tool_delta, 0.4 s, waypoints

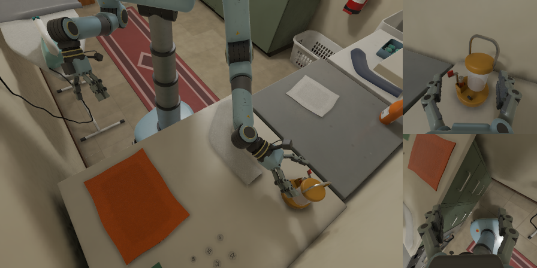R -352 620 516, 22 84 -50, -87 40 28, 104. L 369 631 237, 82 26 -51, -53 -1 -85, 104. Camera 1602, 7 85 53, 100 -8 0

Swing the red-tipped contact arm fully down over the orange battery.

R500500500 L502501503500499500500
